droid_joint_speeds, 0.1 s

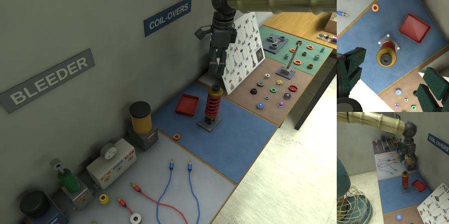R joints 153 -8 -10 84 11 -71 133, 792 -233 318, 0 -1 -100, 61 -79 1, 92. Torso joints 484. Camera 429 372 818, 48 -47 -74, -71 -70 -1

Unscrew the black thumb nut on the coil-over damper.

[-0.03, -0.06, -0.06, 0.08, 0.09, 0.08, 0.19, 0.24, 0.000]
